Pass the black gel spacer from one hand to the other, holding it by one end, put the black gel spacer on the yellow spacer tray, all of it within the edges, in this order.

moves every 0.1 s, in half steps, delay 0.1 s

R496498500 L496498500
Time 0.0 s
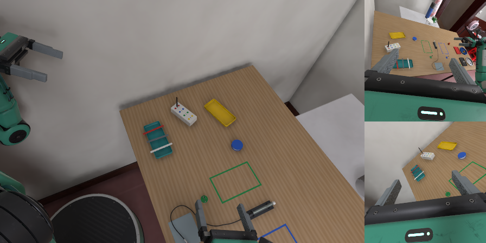C559 R524655282487539591594534499110e454675203 L417611359592539494506471404110e346679350

L507504495504500496500e486506499
R498498504500498498497 L523514488509498493495e465512492
R495498510500496496500 L546528485513496487500e457524467
R494498515503494494496 L564540485518496482495e461536430
R494500523503492492500 L579550490521494474500
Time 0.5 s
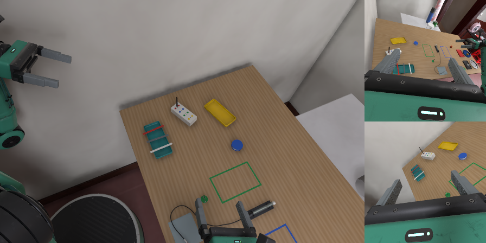C559 R523655285485539591595531503103e455675204 L429618357596530500506482402100e338684343

R493502529503488490496 L587554499519492468496
R490502535503486490500 L587556511518488466500
R488500541503484488495 L584556523514486465496
R487500545503484486500 L581558535510486465500
R489502545503484486495 L576560542508484465495
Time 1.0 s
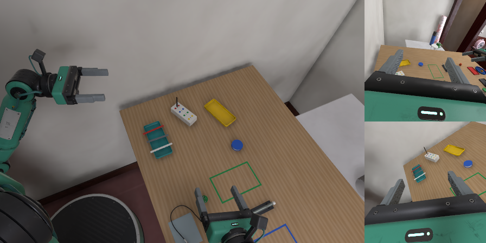C559 R521656294477538590596522515094e460676208 L450632361599502512512492401092e332690321

R489502545503484486500 L571562548506482466500
R489502543503484486495 L569562551505480468496
R489502543503484486500 L565564555503480470500
R489502543503484486496 L560564559501478474496
R487502543503484486500e525504531 L554566560498476480500
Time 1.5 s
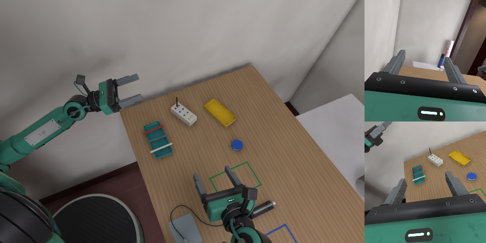C559 R519657308468539586594508532080e467677214 L471651376591473530529489405079e334689327

R487500543505482486495 L552566556498474482495
R489502543505482486500 L549568553497474486500e563484515
R490502541503484486500 L545568551495474491500e571484495
R491500529503490490500 L530548537494480495500e554486500
R495498514 L510520517e520490518
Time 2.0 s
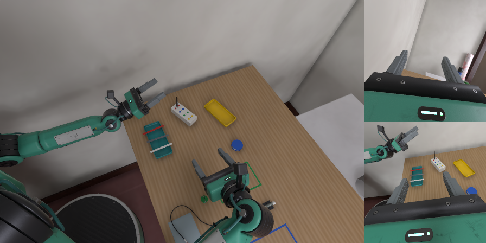C559 R517658318461540583590497544075e473677221 L482667387581466548545484412074e349685332

R496496502500498498500 L498502504e497492532
Le492490539
Le491488545
R498500502500500500495 L502500500500500500496e495486544
R494500517502494496500 L512524515498490502500e522486520
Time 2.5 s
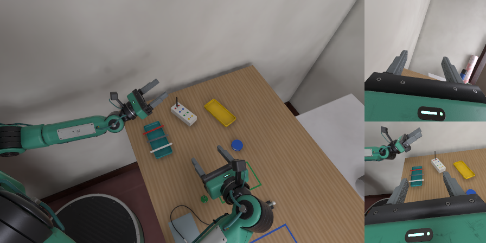C559 R517658318460540582589496545074e474677221 L482668388580466549546483413070e347682342

R491500531503488490500 L525548529494482503500e550482505
R494502523 L522538522496486504500e541482510
R497500510500496496500 Le516486524
R494496501500498498495 L496500500500498500496e503488526
R491496513503494494500 L503520510496492504500e521488506
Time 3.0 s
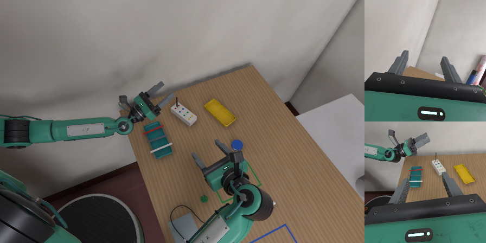C559 R516658324457541580586491551065e477677224 L486675393575469558555482419066e353678346

R491500529503490490500 L518544522493482509500e548488485
R497502526503490492500 L518538518493486507500e543486494
L507516507496494504500e518484520
R496496502 Le504480537
R492496499 L494496497e502480540
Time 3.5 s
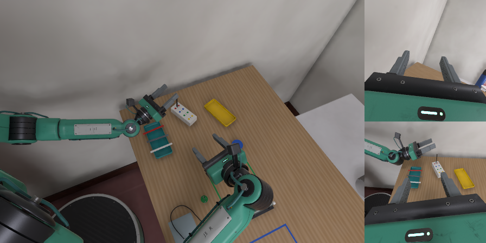C559 R515659328454542578582487555065e479676228 L489682396572475565563482424066e359674349

R493498507500498496496 L500508504498496504495e513482526
R494502523501492492500 L511532511493488513500e533488493
R492502535503486488496 L516548516490484521496
R492504537503484488500 L515552514487484525500
R492502535503486488497 L509546509483486528495e530492483
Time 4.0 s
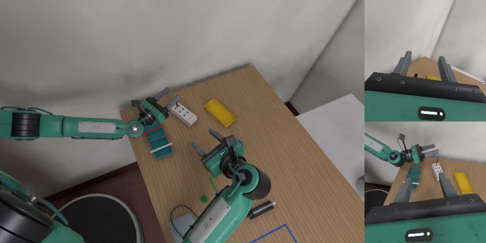C559 R514660335451544575576480562057e483675232 L492691399567489574572486432057e366672348

R491500531503488490500 L504540502481490530500e518488502
R491500525503490492500 L500532500481496532496e509490511
R492498521503492492500 L498522498480500534500e499498506
R494498517503494492496 L497514494481504530500
R495500514501494494500 L495508491481508526500
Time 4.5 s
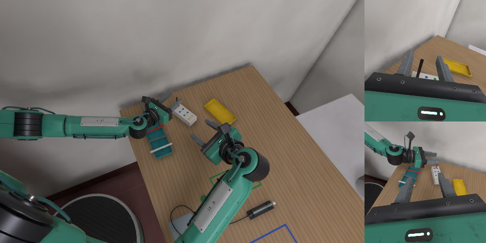C559 R513660342447546571568472568050e487674238 L493700399563524574577498436048e367671348

R495500510 L493500493484510520497
R495498506500498498500 L494496495488508515500
R498498504 L496496498493506509500
R498498500
hold
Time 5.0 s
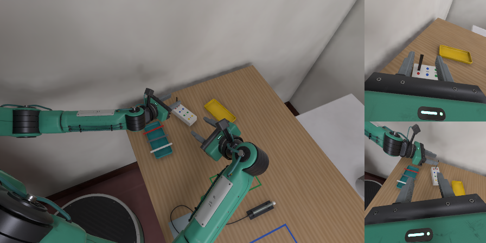C559 R513661344447547570566471569050e488674239 L492700398564536568573500432045e365671351

hold
L496498498
hold
hold
R494496499 L494496497
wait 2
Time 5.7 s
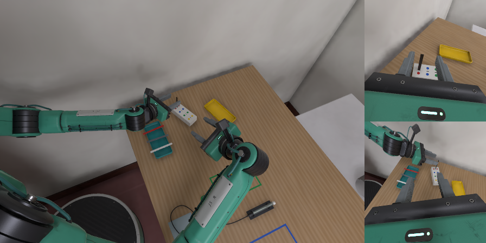C559 R512661344447547570566471569050e488674239 L492700398564536568573500432045e364671351

R496496498
hold
L498498500500500500496
L500500502
L501502506500500498490
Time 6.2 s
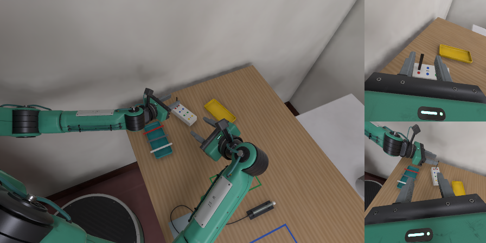C559 R512660343447547570566471569050e488674239 L492700398563536568573500432041e364671351

L505510513
L508516519500500500491
L512516521
L510514519
L507512513
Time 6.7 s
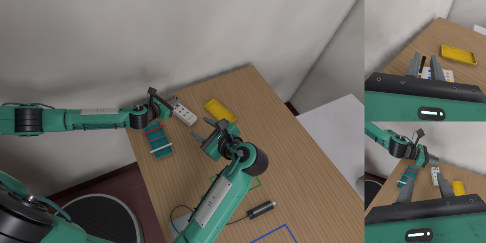C559 R512660343447547570566471569050e488674239 L495704403564536568573500432022e369668351

L501508508
L500500504
L500496500500500500497
hold
L498498500500500500481
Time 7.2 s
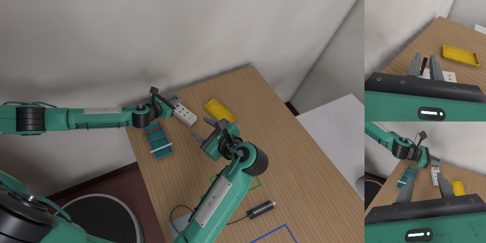C559 R512660343447547570566471569050e488674239 L496705404564536568573500432019e370667351

L496498500
hold
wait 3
R496498500 L496488500
R496498502500498498500 L496476500
R495498506 L496458498498498498500
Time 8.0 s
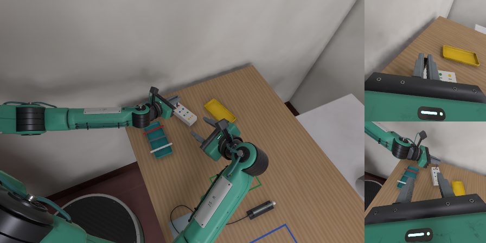C559 R512660343447547570566471569050e488674239 L496704404564536568573500432007e370667352

R495498508502498498500 L496448498496496496500
R493500509502496496500 L492452497489492493500
R493502511500496496500 L488464495483488488500
R493502513500494496500 L486478495477482486500
R492500517503494494500 L487484493476480483500
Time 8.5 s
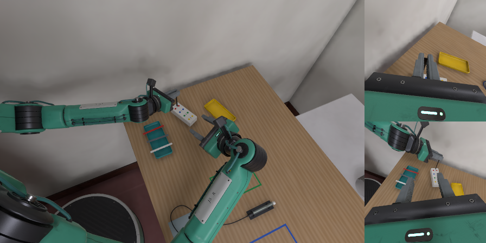C559 R511661346446548569563469571050e490673242 L494694404561539569577489438007e368668352

R490502519503494494500 L485486490474480483500
R488502521501492494497 L485486490474480483500e506498497
R487502525501492492500 L485486490474478483500e506496499
R489504527503492492500 L485486492474478483500e508496499
R489506527503490492500 L487488491474480483500e506496501
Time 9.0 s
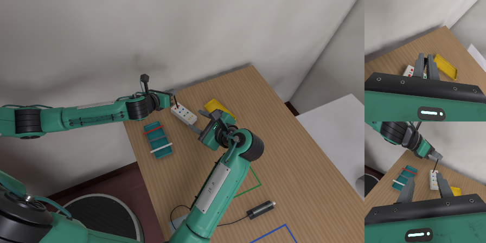C559 R509662353444550566556464575047e492673247 L491691401554547570584463460007e369669349

R489504525503490492500 L487486491474480483500e505492511
R489502525503492492500 L485488490474480483500e506494505
R487504525501492492500 L485486490474480483500e506496501
R487502525503492492500 L487486489472480483500e509498495
R487504525503490492497 L487486489472480483500e508498497
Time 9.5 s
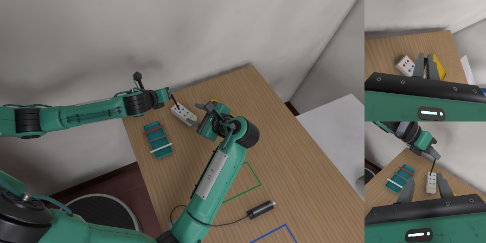C559 R507664360442553562546459579047e494671253 L488688399549556567581443488007e369669350

R489504525503490492497 L487486489474480483500e506496503
R489504525501492492500 L487486491474480483500e503492512
R487504527501492492500 L485488490473480485500e503496506
R487502527503492492500 L485486488473480485500e505500494
R489502525503492492500 L487486487474480483500e504496502
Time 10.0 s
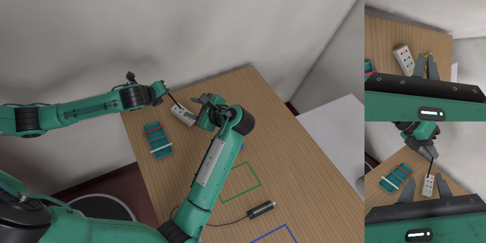C559 R504666368440556558536454581044e495670260 L485685396546566559570432521007e369669350

R490504523503492492500 L487484489474478483500e501494506
R490504523503492492500 L487486491474480483500
R490502521503492492500 L489486489474480483500e502500498
R492502519501492494500 L487486489474480483500e499498508
R492502517501494494500 L487486489474480483500e500500498
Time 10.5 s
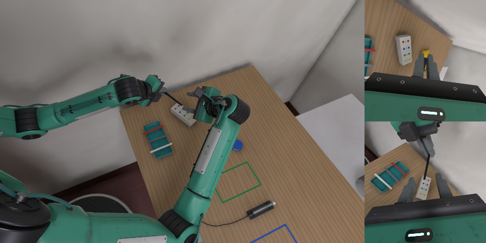C559 R502667374440559554526451583044e496669266 L482681393546573551552431551007e369669350

R490500515502496496500 L487486489472480483500e501502494
R493500513502496496500 L487486487472480483500e497498506
R493502511500496496500 L487486487474480483500e498500504
R493500509500496496500 L489486491476480483500e501504490
R495498508 L489488491477482486500e500502496
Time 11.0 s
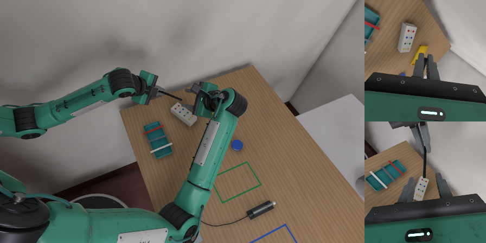C559 R501668378440560552521449583044e497668270 L480678390549577542532440573007e368670349

R495498506500498498500 L491488489479484488500e495498510
R496498504500498498500 L493488493485490490500e497498510
L494492497490494495500e500500502
hold
hold
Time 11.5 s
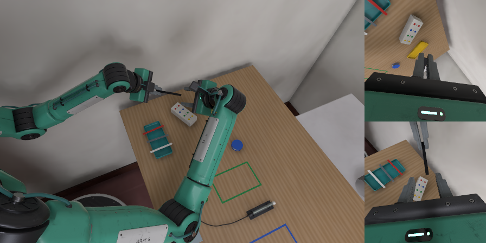C559 R501668379440561551519449584044e497667271 L478676389551578536519449584007e367670350

hold
R492498503500500498497
R483498508500500498490 L496498500500500498500
R476500514500498498500
R472504515500498498489e486504519
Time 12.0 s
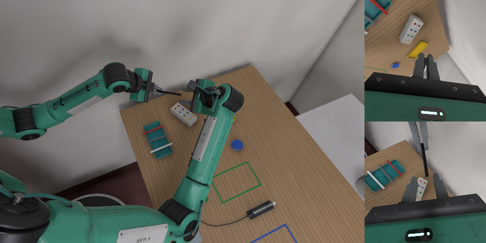C559 R498668381440562551518448584034e496668272 L478676389551578536518449584007e366670350

R474508515e484506518 L498498498
R479510512500500500496
R485508506
R491504505
hold
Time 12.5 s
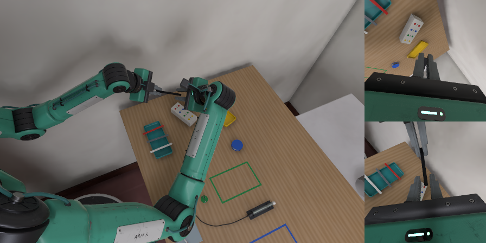C559 R494671384440562551518448584019e493669275 L478676389551578536518449584007e366670350

R496498500
R496498498500500500481
hold
hold
R498498500
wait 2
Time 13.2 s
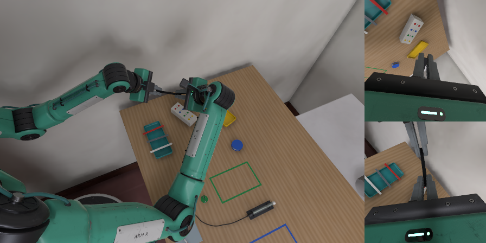C559 R494671384440562551518448584007e493669275 L478677389551578536518449584007e367670350

L496496500500500500525
hold
hold
hold
L496498498500500500504
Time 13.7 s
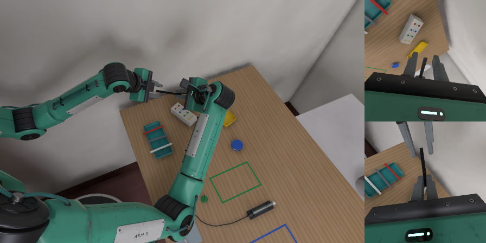C559 R494671384440562551518448584007e493669275 L478676389551578536518449584032e367670350

R504498496 L492490495
R513500495498502500500 L485480490500500500512
R528506497496508502500 L474464483
R542516500496514504500 L464452476500500500509
R552528503493520505500 L462448476
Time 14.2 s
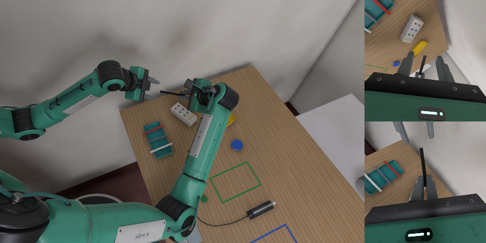C559 R500673384442562553523451584007e495668274 L473670386551578536518449584057e365671350

R555540508489526509500e497502506 L466454478500500500503
R557548512487532509500e495502512 L476466483
R557552514487534511500e495500512 L485480490
R559552514487536511500e499498512 L492490495
R559552512485536510500e498498516
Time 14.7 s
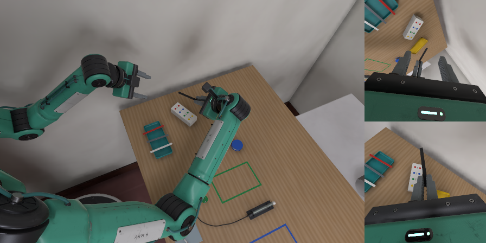C559 R516686387451563561551464578007e494668276 L468662382551578536518449584060e364671350

R559552512485534508500
R559552514487534509500
R557550514487534509500
R557552512487534511500
R559552512487536511500
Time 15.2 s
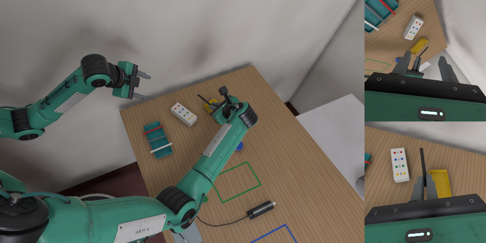C559 R533701391464567565576480562007e495666281 L468662382551578536518449584060e364671350

R557550510485534508500
R551544509487530509500
R543538509489526507500
R530526505492520503500
R516514502496512502500
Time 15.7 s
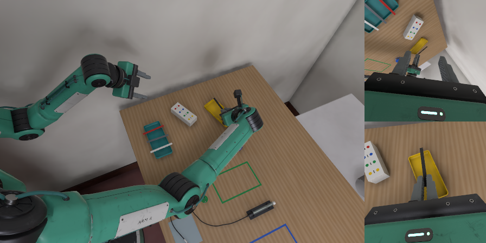C559 R546713394476572565590492542007e497661289 L468662382551578536519449584060e364671350

R504504500 L496496498
R500498500500502500500
hold
hold
R496504498
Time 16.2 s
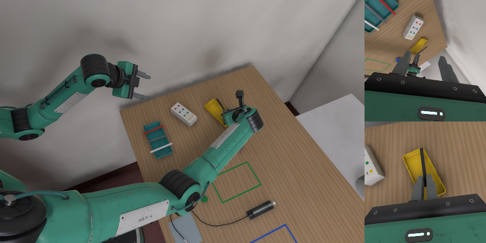C559 R547714394477572566591493540007e497660290 L468662382551578536519449584060e364671350

R498512498
R498526500
R498536500502498500500
R496538498
R496530496
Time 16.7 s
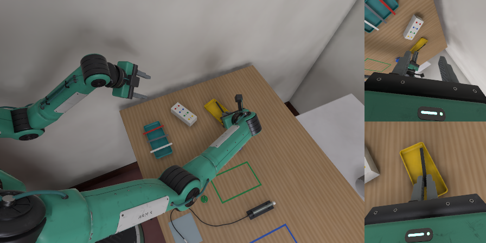C559 R548722394476571566591493541007e497659293 L468662382551578536519449584060e364671350

R496518498500500500500
R496508498
hold
hold
hold
R498498498498500500510
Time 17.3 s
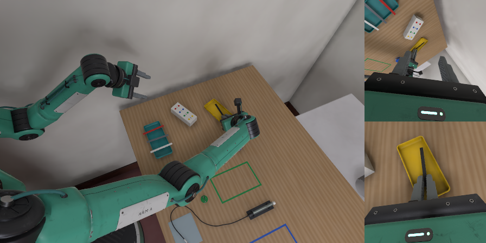C559 R548725394476571566591493541007e497657295 L468662382551578536518449584060e364671350

hold
hold
hold
R496492498
R496480498e496504502
R498458496500500500508
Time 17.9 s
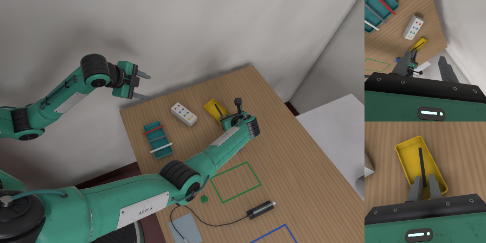C559 R548725394476572565591494541017e497658295 L468662382551578536519449584060e364671350

R501436490
R506420477500500498522
R512410463
R512414459500500500519e514504459
R512422461
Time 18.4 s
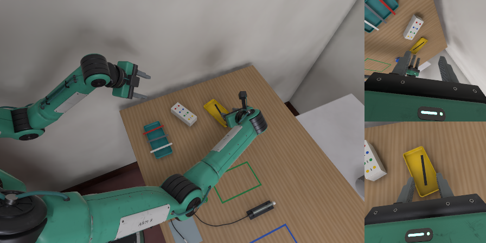C559 R550706388476572565591493541057e499662282 L468662382551578536519449584060e364671350

R507442471502500502505
R504460480
R501478488500498500500
hold
hold
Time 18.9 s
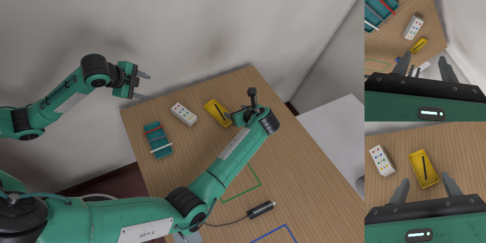C559 R552695382476571566591493541070e501661278 L468662382551578536519449584060e364671350

hold
hold
hold
hold
hold
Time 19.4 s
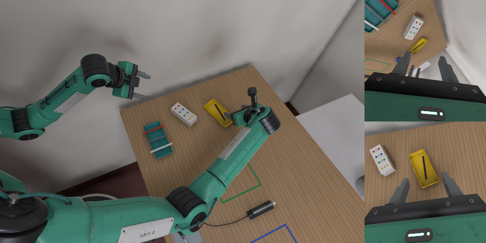C559 R552695383476571566591493541070e501661278 L468662382551578536519449584060e364671350

hold
hold
hold
hold
hold
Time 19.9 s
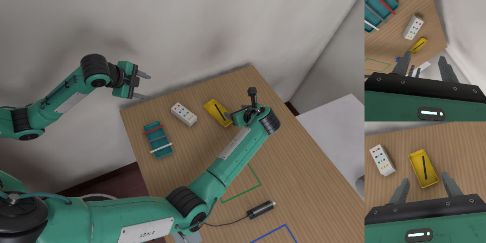C559 R552695383476571566591493541070e501661278 L468662382551578536519449584060e364671350

done
